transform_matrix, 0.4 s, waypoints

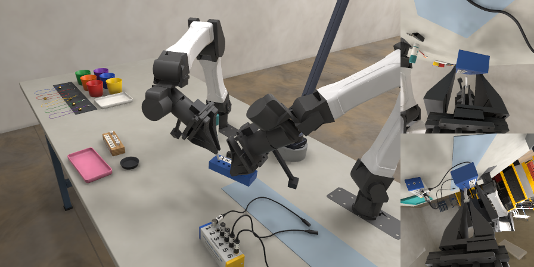R 333 -1 146, -39 75 -53, -92 -33 20, 11. L 298 54 99, 24 -74 -63, 95 33 -2, 43. Camera 800 547 601, -53 -69 -49, -80 61 0
right matrix: 0.022 -0.922 -0.387 0.333 -0.568 -0.330 0.754 -0.001 -0.823 0.204 -0.530 0.146; gripper: 0.011
left matrix: -0.218 0.945 0.242 0.298 0.592 0.325 -0.738 0.054 -0.776 -0.017 -0.630 0.099; gripper: 0.043

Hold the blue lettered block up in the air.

right matrix: 0.007 -0.915 -0.403 0.330 -0.577 -0.333 0.746 0.000 -0.817 0.227 -0.530 0.138; gripper: 0.001
left gripper: 0.033
